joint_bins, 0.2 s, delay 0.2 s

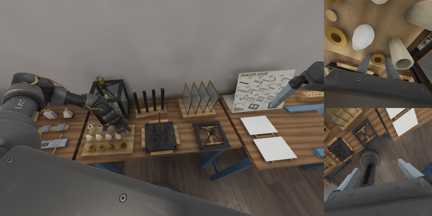R joints -33 140 52 121 -72 37 163, 427 -309 506, 0 0 -100, 0 -100 0, 110. L joints 72 51 -122 99 -31 -13 69, 439 337 37, 12 -21 -97, 88 48 0, 42. Torso joints 934. Base. Head 14 52. Camera 123 18 773, 60 15 -79, 25 -97 0

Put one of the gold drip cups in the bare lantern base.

128 128 128 128 128 128 128 255 132 130 129 132 124 128 130 86 128 128 128 128 128 128
